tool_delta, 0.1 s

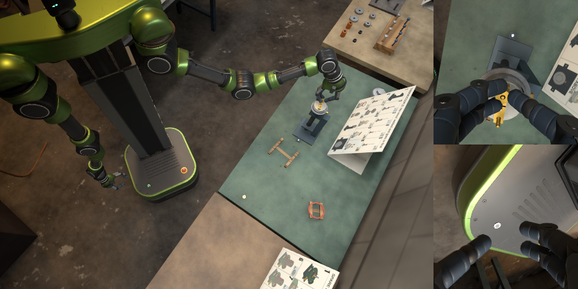R -644 1638 464, 47 84 26, 22 -40 89, 29, tips 0 -24 145, 12 23 147, -12 23 146. L 476 1019 669, 0 100 -1, 93 0 -37, 2, tips 0 10 144, 12 -7 145, -12 -10 146. Base. Camera 2042, -2 92 40, 100 2 0

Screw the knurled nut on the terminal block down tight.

R500500500500500500499i500500500m500500500 L500498500499500527498t500484492i500510496m500513495 B500500500
